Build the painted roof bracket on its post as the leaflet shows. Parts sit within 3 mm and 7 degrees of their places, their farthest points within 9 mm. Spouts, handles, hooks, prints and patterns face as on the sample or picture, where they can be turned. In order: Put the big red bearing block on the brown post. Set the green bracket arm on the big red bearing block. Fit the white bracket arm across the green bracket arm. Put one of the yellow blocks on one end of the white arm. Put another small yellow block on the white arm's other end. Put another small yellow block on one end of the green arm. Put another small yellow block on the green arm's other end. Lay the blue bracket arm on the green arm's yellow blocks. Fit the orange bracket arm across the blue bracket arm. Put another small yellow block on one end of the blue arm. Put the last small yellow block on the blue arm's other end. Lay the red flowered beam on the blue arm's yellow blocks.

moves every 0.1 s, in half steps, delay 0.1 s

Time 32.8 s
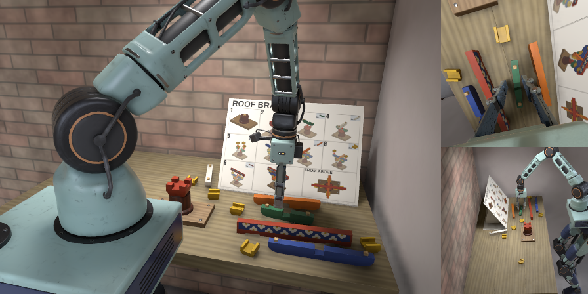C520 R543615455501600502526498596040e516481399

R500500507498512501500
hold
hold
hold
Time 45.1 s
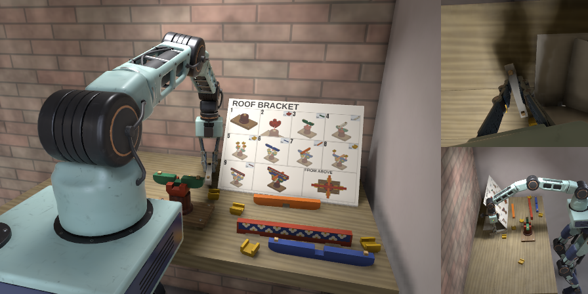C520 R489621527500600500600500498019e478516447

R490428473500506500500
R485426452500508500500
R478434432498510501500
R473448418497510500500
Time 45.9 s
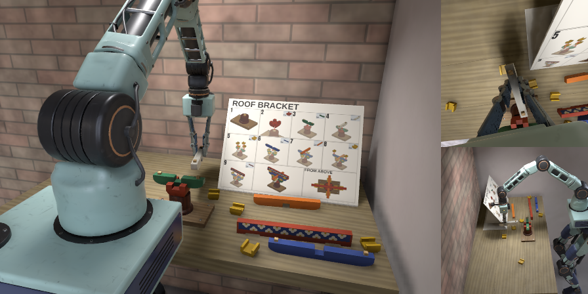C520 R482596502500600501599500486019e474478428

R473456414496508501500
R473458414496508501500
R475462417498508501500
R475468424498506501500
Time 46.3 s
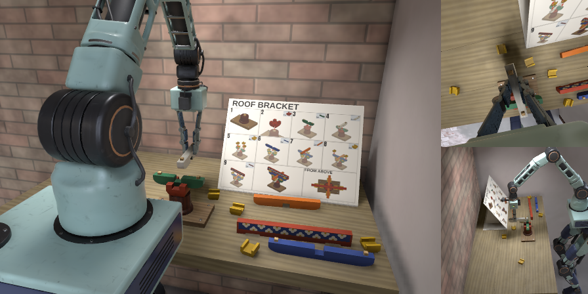C520 R477588485500600501598500480019e469463413

R482484441497504500500
R487504458
R491520474
R496528488
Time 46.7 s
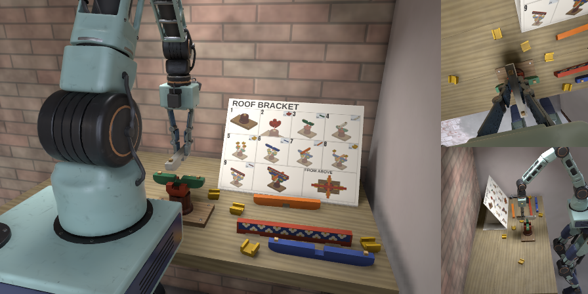C520 R472583469501600500597499476019e466456403

R498528497
R499522498
R499512498
R500504500
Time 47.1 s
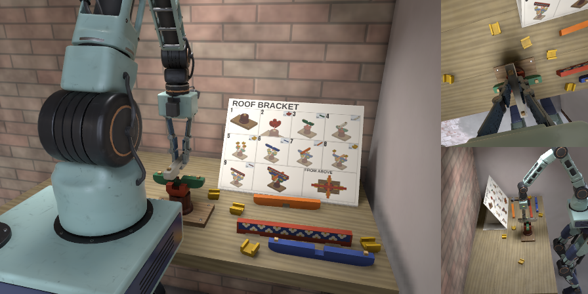C520 R471589467501600500597499476019e466457405

hold
hold
R501502502
R504506502501500502500
R504510502501502502500
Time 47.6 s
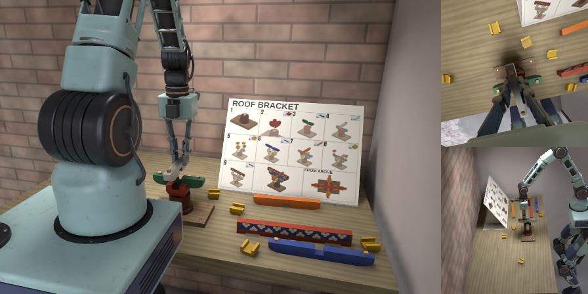C520 R471590468501600500597499476019e466458406

R504514502
R502518503e514510512
R501520502e512510513
R500522500
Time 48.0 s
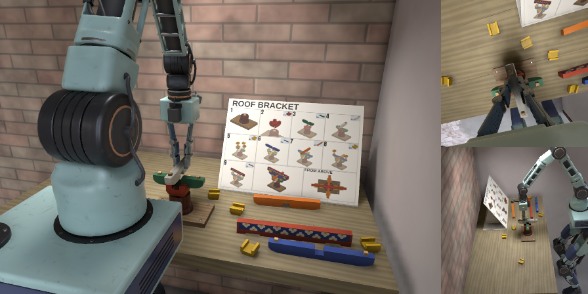C520 R472593468500600500597500475019e468459408

R500526500501500502500
R499532498
R499532498
R499530498
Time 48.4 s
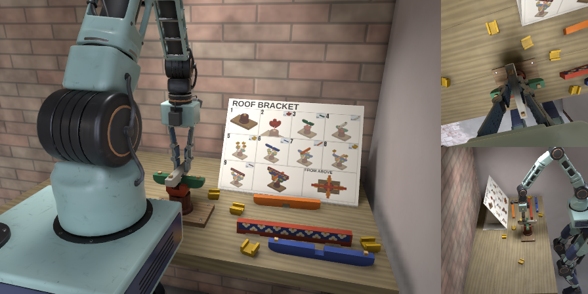C520 R472595468499600499597501475020e469461410

R499530498
R500522497
R500520497
hold
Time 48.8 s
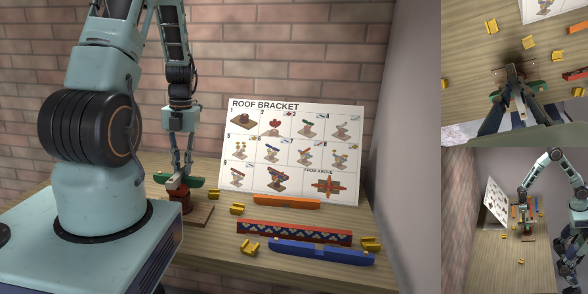C520 R472598469499600500597501475020e470462412

hold
hold
R500508497
R500502497500500500515
hold
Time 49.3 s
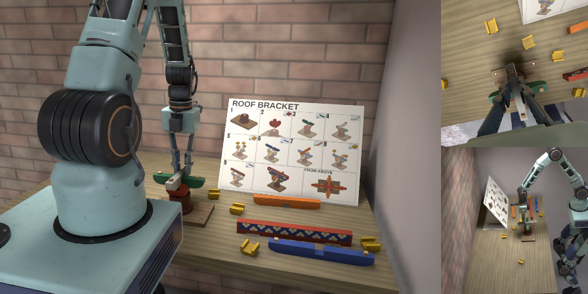C520 R472599469499600500597501475019e470462412

hold
hold
R500496500
R500488500
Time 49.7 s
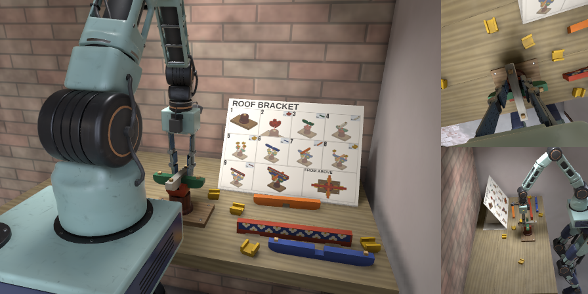C520 R472599468499600500597501475035e470462412

R499480498
R498478494
R497478485499500498466
R493486473
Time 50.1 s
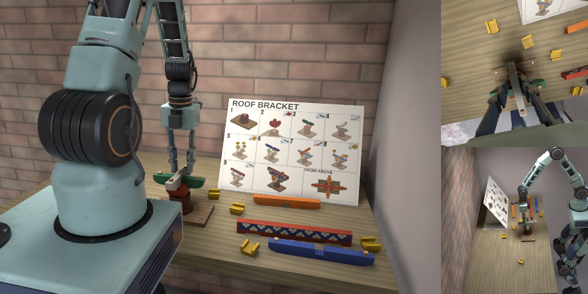C520 R472596468499600500597501475035e469460409

R489494464
R492502469500498500500
R494506477
R497512490
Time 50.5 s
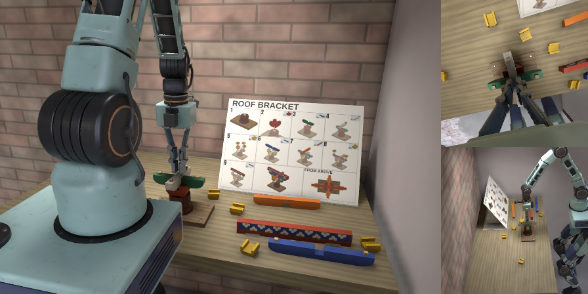C520 R470594461500600500597500476002e467457404

R498514497
R500516500
R500520500
R502526503
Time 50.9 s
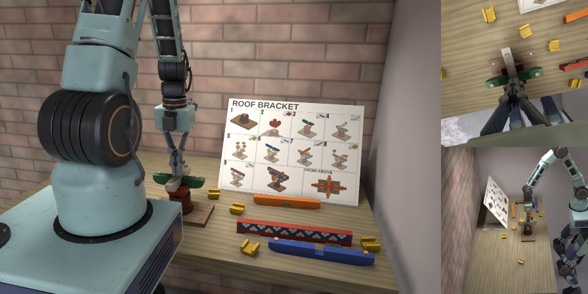C520 R470596459500600500597500476000e467457405

R501528502
R501526502
R501530502
hold
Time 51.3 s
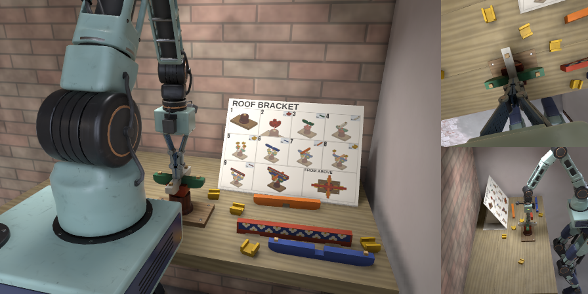C520 R470597459500600501597500476000e467458406

hold
R501534502
R501538502
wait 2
R501522502
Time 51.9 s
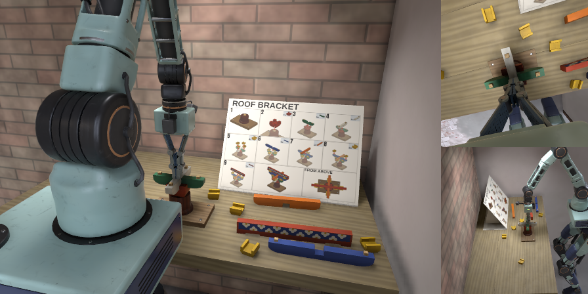C520 R470597459500600501597500476000e467458406

R501504502500500500524
R501496502
R501488502
R501482502
